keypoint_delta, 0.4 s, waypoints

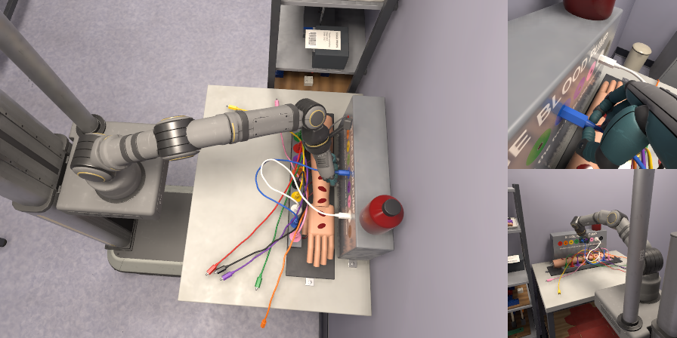R 218 930 338, 48 87 11, -8 17 -98, 0, tips 14 30 90, 16 49 91, 6 37 60. Base. Camera 1901, -1 94 35, 100 1 0

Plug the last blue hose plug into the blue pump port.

R499498500501499506500502494t501495502i499503501m500500502 B500500500
